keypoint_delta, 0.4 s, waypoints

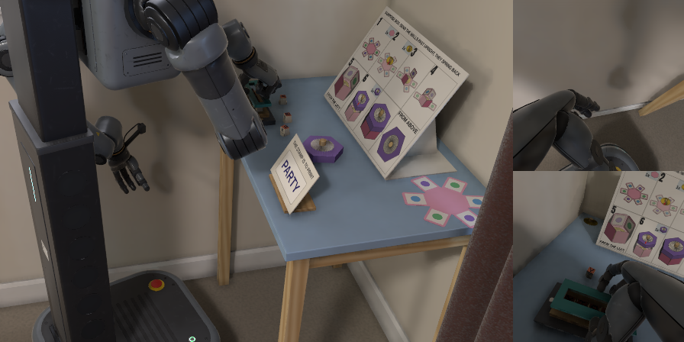R 42 779 1483, -17 95 25, 98 14 13, 25, tips 17 18 108, 26 74 109, 6 45 64, -14 42 57. L -282 1082 1458, 52 81 -25, 40 -50 -77, 96, tips 17 13 122, 29 -106 123, 6 -107 125, -18 -107 121. Camera 1609, 3 57 82, 100 -5 0

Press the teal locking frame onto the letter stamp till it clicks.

R498502502511502499481499495t501508498i499492498m500500500r500499501 L500500499502500502500500501t500500500m500500500
